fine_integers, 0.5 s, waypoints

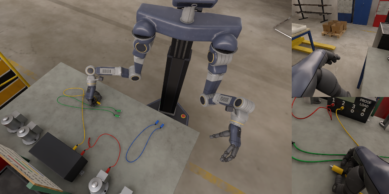R 316 -484 819, 9 39 -91, 97 -24 0, 13, tips 17 27 106, 17 67 108, 6 43 74, -10 40 66, -21 39 60. L 511 276 1037, 37 -52 -77, -89 -43 -14, 96, tips 15 12 123, 21 -106 124, 4 -106 125, -13 -107 122, -28 -104 102. Base. Camera 854 5 1838, -55 -14 -82, -26 96 1
31570,-48376,81863,-22384,-17557,-4701,1345,1735,2678,10610,1717,6722,10787,631,4324,7422,-1010,4021,6612,-2111,3920,5962,51063,27650,103719,22892,-15256,9201,9600,1503,1197,12309,2111,-10564,12424,397,-10617,12530,-1256,-10691,12154,-2815,-10436,10223,0,0,0

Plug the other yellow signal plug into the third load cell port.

31557,-48451,81579,-22374,-17595,-4702,1215,1741,2925,10609,1762,6462,10778,630,4331,7439,-1017,4016,6591,-2078,3925,5969,51050,27626,103729,22891,-15259,9219,9600,1501,1195,12310,2112,-10562,12425,397,-10616,12531,-1257,-10692,12153,-2815,-10435,10223,18,-13,6
